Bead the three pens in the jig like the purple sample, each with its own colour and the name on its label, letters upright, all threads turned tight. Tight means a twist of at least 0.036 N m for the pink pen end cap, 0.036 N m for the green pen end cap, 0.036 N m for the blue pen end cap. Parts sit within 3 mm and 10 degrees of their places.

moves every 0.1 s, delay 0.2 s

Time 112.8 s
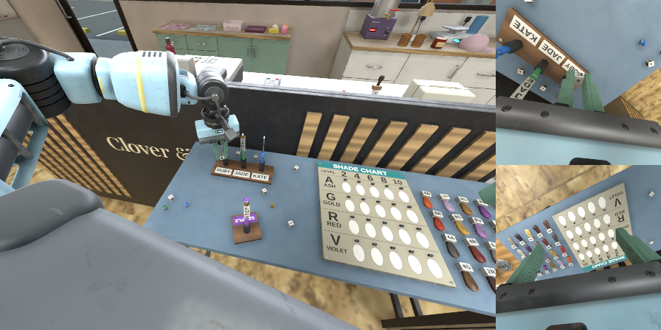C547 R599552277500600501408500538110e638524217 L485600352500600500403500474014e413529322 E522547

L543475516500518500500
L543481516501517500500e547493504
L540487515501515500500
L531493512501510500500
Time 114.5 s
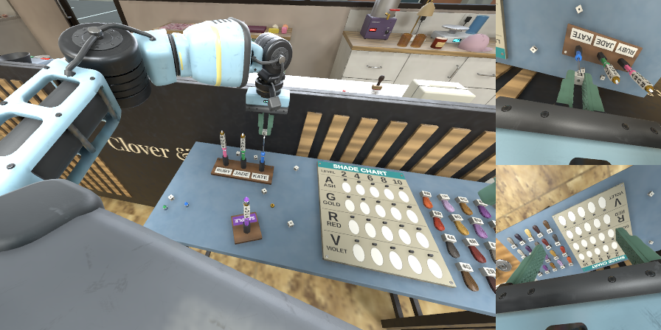C547 R599552277500600501408500538110e638524217 L516588363499600500401500515014e448526326 E522547

L500505500
L499503500
hold
L500501500
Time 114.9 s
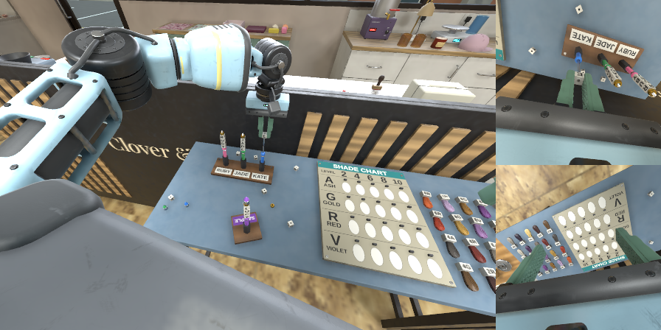C547 R599552277500600501408500538110e638524217 L516590363499600500401499515014e448528327 E522547

hold
hold
L500508500
L500518500
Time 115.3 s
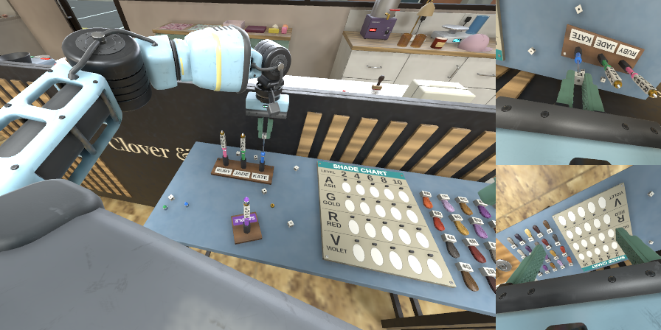C547 R599552277500600501408500538110e638524217 L516591363499600500401499515014e448528327 E522547

L500526500
L500529500
L500527500
L500521500
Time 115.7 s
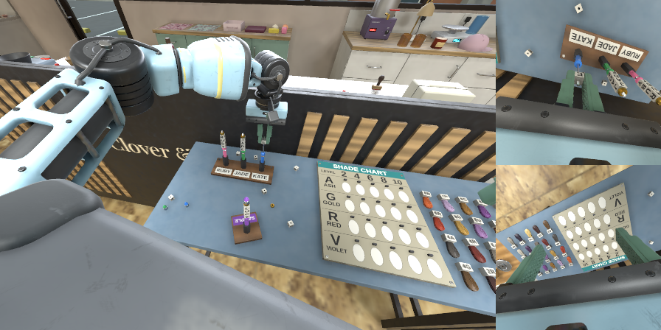C547 R599552277500600501408500538110e638524217 L516599363499600499401499515014e448533327 E522547

L500512500
L500505500500501500517
hold
hold
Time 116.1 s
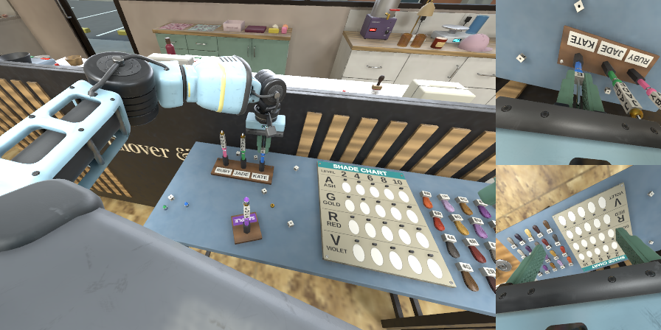C547 R599552277500600501408500538110e638524217 L516607363499600499401500515014e449536328 E522547

hold
hold
hold
L498492495
L495485487500502499500e487486499
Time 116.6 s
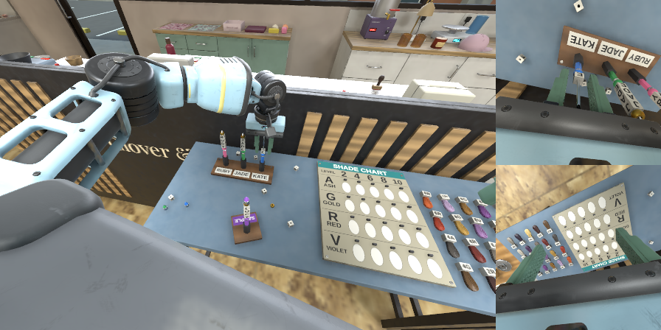C547 R599552277500600501408500538110e638524217 L516607363499600499401500516031e449536328 E522547

L489488474500506499500
L483496463500509500500
L478502458500511501500
L476502457500512500500
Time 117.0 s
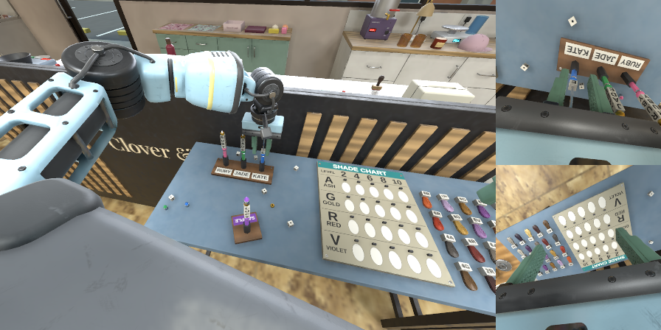C547 R599553278500600501408500538110e638524217 L511603353500600500403500524031e440532328 E522547

L473505459499512500500e468496496
L469506461499512500500e467496494
L465507465500512500500
L462508470500512500500
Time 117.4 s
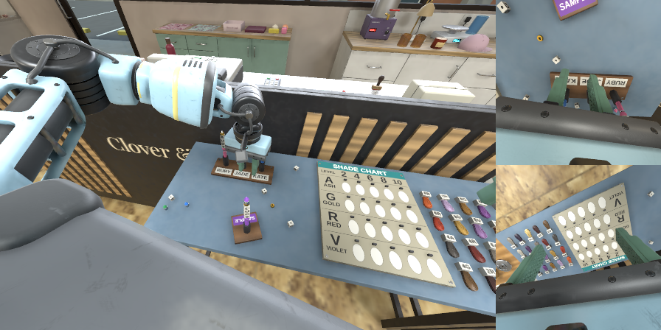C547 R599553278500600501408500538110e638524217 L501604336500600500408500539031e429530326 E522547

L458511476499512501500
L455511483499511501500
L452512491500509500500
L452512498500506500500e455508476
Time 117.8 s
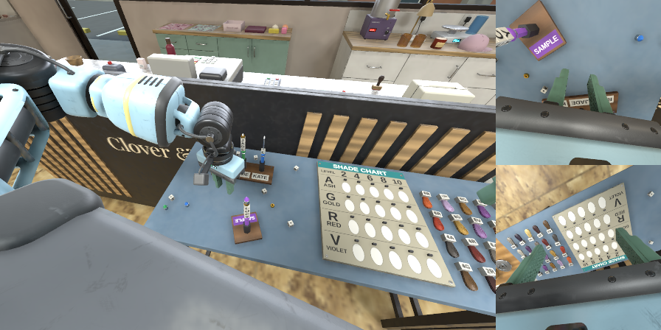C547 R599553278500600501408500538110e638524217 L484608324500600500417500556031e412531322 E522547

L452513503
L453513508
L454514513
L456514515
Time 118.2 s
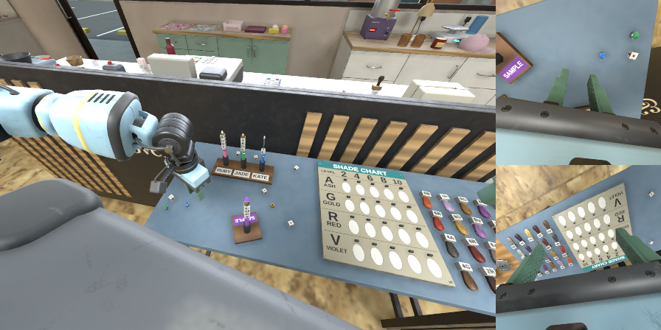C547 R599553278500600501408500538110e638524217 L463614324500600500421500562031e392536311 E522547

L459516515
L465517515
L476516511
L487514507
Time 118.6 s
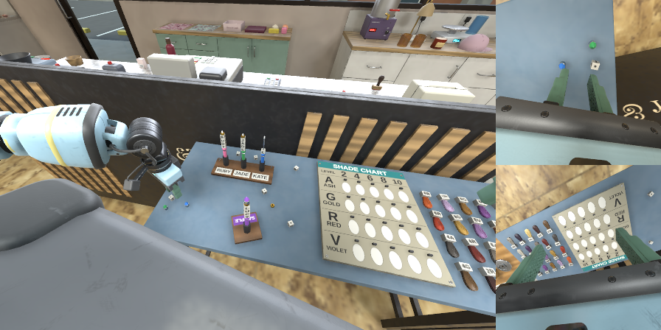C547 R599553278500600501408500538110e638524217 L444621330500600499421501562031e378541299 E522547

L494508503
L499503501
hold
hold
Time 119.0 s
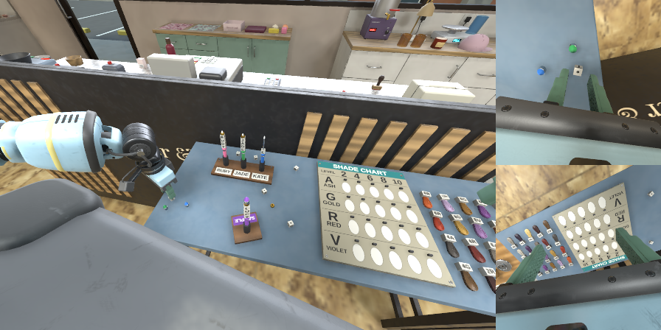C547 R599553278500600501408500538110e638524217 L438625332500600499421500561031e375543295 E522547

L500508500
L500516500500499500500
L500518500
L500514500500500500479
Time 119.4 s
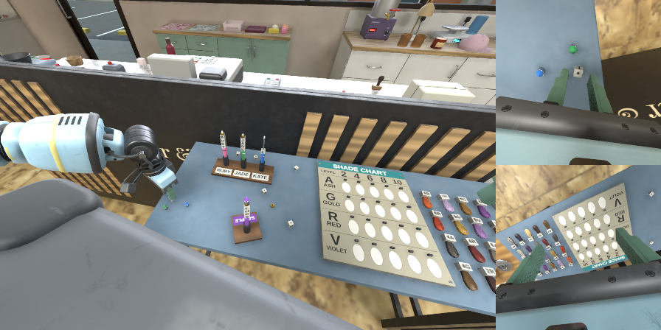C547 R599553278500600501408500538110e638524217 L438629332500600500421500561031e376544297 E522547

hold
hold
hold
hold
